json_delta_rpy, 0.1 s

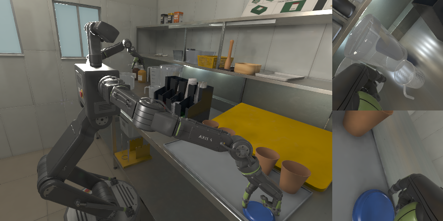R 297 -839 36, -12 -11 -99, 67 -74 0, 55, tips 15 -1 125, 15 95 126, 6 43 74, -10 40 67, -22 39 59. L 487 449 298, 3 17 -99, -100 9 -1, 69, tips 15 12 123, 15 -101 125, 6 -43 74, -9 -41 66, -21 -39 59. Base. Camera -211 -995 512, 54 76 -36, 83 -56 6

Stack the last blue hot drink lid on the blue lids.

{"right": {"position": {"x": 0.0, "y": 0.4, "z": -2.6}}}
